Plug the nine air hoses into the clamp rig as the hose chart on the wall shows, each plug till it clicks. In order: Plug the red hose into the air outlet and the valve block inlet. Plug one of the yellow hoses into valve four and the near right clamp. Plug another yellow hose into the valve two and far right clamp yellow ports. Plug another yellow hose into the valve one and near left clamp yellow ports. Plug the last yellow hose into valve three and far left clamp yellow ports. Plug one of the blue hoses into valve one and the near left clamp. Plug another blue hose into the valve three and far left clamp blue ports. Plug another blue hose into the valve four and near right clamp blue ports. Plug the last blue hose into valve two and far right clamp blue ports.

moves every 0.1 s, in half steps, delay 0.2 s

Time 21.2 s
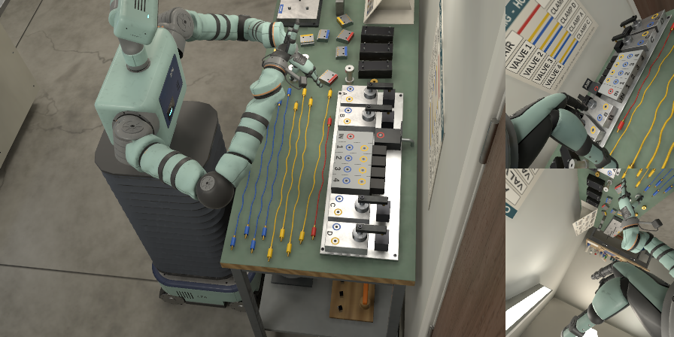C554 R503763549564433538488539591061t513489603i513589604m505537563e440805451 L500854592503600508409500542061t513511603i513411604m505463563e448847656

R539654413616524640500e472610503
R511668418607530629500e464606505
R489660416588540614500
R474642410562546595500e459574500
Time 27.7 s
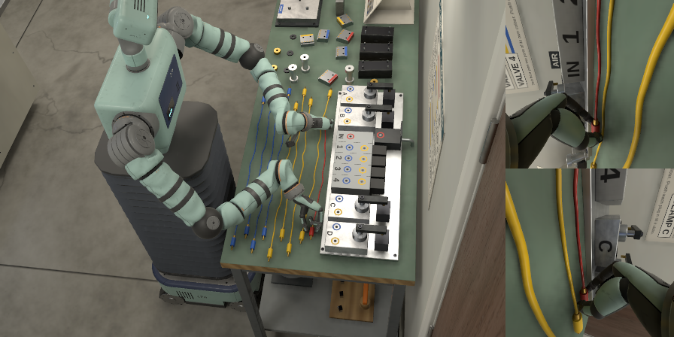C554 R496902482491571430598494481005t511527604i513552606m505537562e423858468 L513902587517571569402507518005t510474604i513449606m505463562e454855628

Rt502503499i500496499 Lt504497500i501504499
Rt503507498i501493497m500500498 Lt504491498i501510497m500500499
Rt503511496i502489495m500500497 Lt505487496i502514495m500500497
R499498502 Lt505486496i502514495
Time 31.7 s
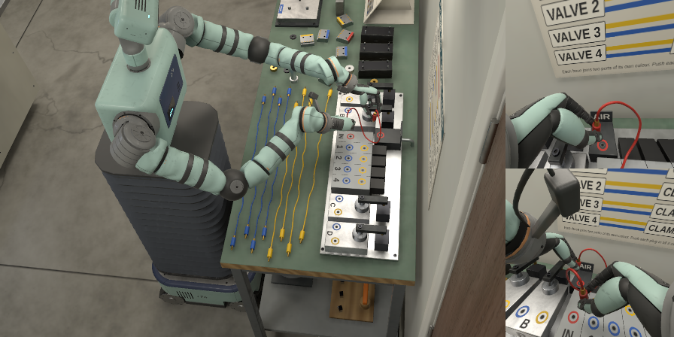C554 R531871559521576561595500467003t511528605i514549606m506538553e442847493 L555871563521576438405501470004t511473605i513452606m505462553e462847625

R499552504509500496500 L503554497492498498500
R497538497 L496538499496498499500
R497516497t502508497i500492497
Rt502505498i500495498m500499501 L496500499
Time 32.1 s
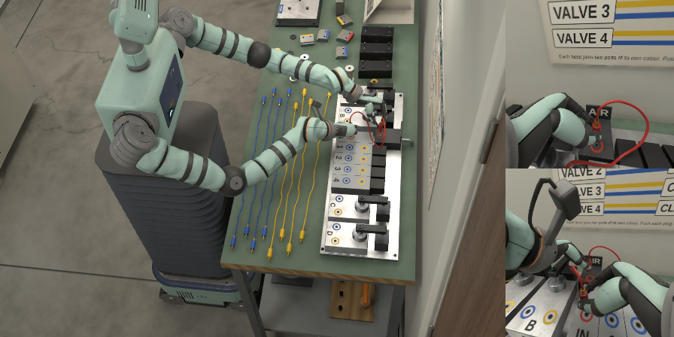C554 R533881562523571567595500467003t511528605i514549606m506538553e440850496 L557882563523571433405500468004t511473605i513452606m505462553e460849622

Rm500499502
hold
Ri501495499m500500502
hold
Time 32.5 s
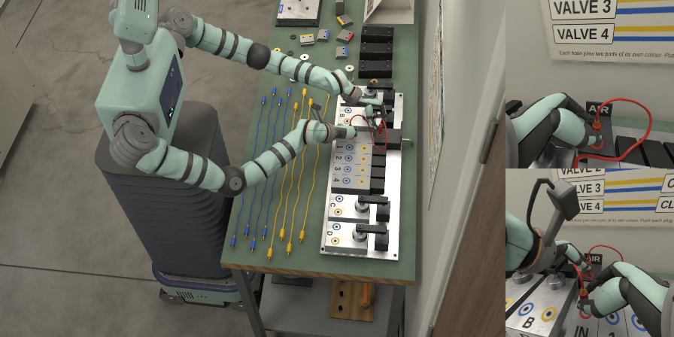C554 R533882561523571567595500467003t512527604i513550605m506537554e440851496 L557882563523571433405500468004t511473605i513452606m505462553e460849621

L499496498
L499498496
hold
hold
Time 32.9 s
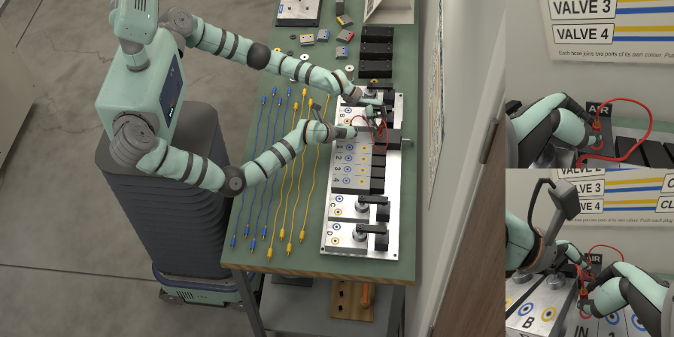C554 R533882561523571567595500467003t512528604i513550606m506537556e440851496 L558882562523571433405500468004t511473605i513452606m505462553e460849621

hold
R496500499
R497504497
R497504497 L496498499
R496504499 L496502499t501486496
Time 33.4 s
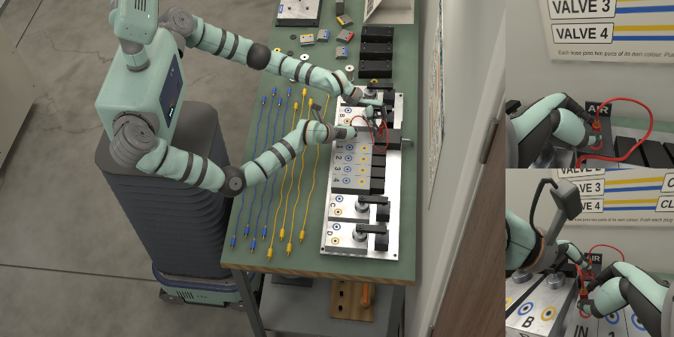C554 R533883561523571567595500467003t512528604i513550606m506537556e440851496 L558882562523571433405500468004t511473605i513452606m505462553e460849621

R496504499 L498504499
R498502499 L498502499
R498502499 L497502497
R499502498 L496502499
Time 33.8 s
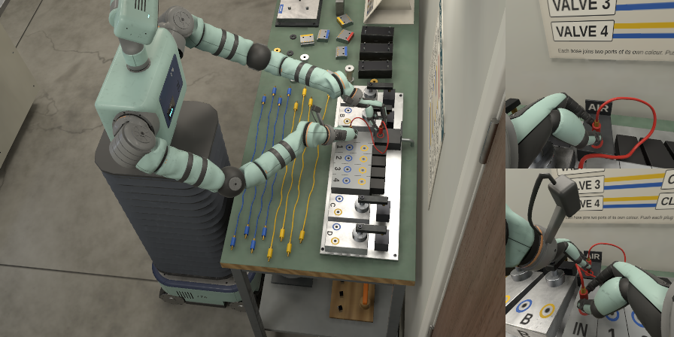C554 R533884561523571567595500467003t512528604i513550606m506537556e439851497 L558884562523571433405500468003t510473605i513452606m505462553e460849620

hold
Rt500505499
hold
Ri501494498
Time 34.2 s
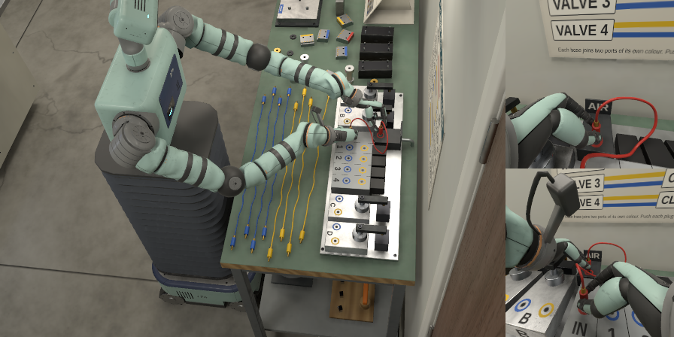C554 R533885561523571567595500467003t512528604i514550606m506537556e439851497 L557884562523571433405500468003t510473605i513452606m505462553e460849620

Rt500507498i501492497 Lt504484495i503515494
R496498499t501511497i502489496 L497496497t504476491i504522490
Rt501512496m500500498 Lt505474489i505525488
R496502499i501489496 L497502497t505474489
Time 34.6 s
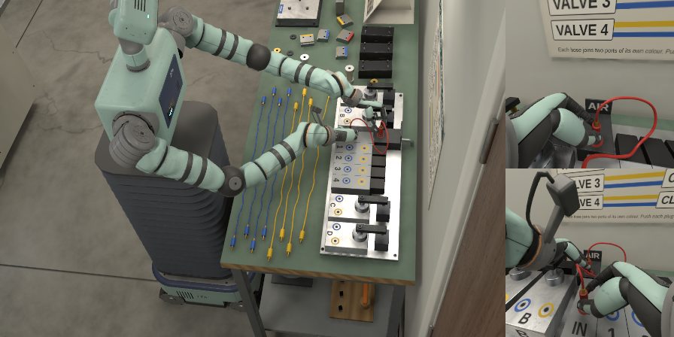C554 R533885561523571567595500467003t512527604i514549605m506537556e439851497 L557884562523571433405500468003t510473605i515452606m505462553e460849620

R498508499m500500498 L496506499
R498510499t501513496i501488495 L498510499
R499510498t501515495i502486494m500500499 L498510499
Rt501517494i503483493 L499508498
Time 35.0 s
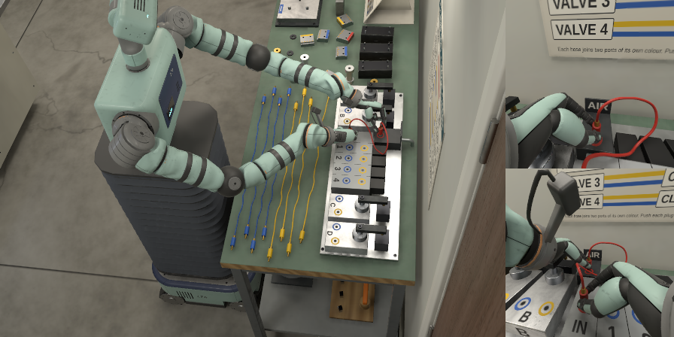C554 R532886561523570567595500467003t512528604i513549605m506537554e439851497 L557885562523571433405500468002t511472605i513453606m505462553e460849620

Rt502520493i504481492
R498500499t502522491i504480491 L498500499
R498498499t502524490i504478490 L498498499
hold
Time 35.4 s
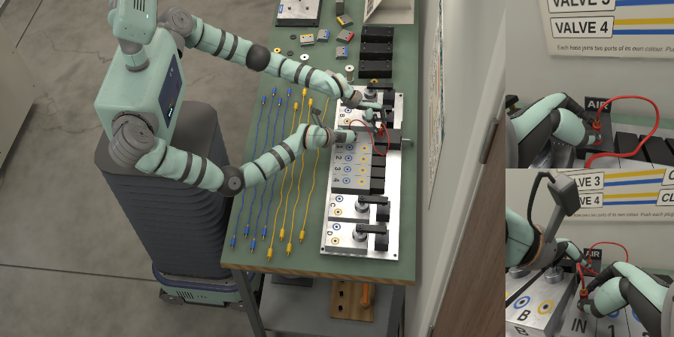C554 R533886561523570567595500467002t512528604i513549605m506537553e439852497 L557885562523571433405500468002t510472605i513453606m505462553e460849619

hold
L496498499
hold
hold
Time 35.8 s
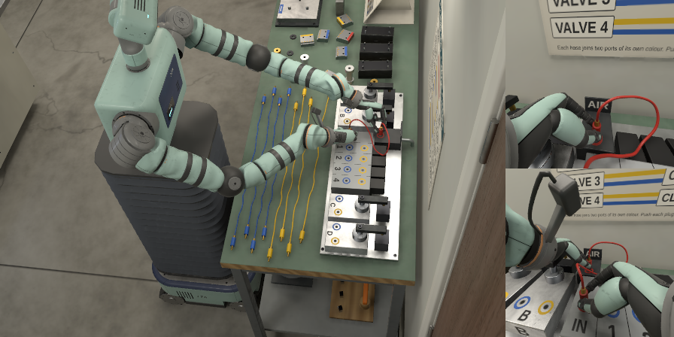C554 R533886561523571567595500467002t512528604i514548605m506537553e439852497 L557885562523571433405500468002t510472605i513452606m505462553e460849620

Rt502522491i503479490 Lt505476490i505523489
Rt502519493i502482492 Lt505479492i504520491e513484512
Rt502516494i502484493 Lt504481493i503518492e521470522
Rt502515495i501486494 L498498499t504483494i503517493e524464521
Rt501514496i498487495 Lt504484495i502516494e523462516
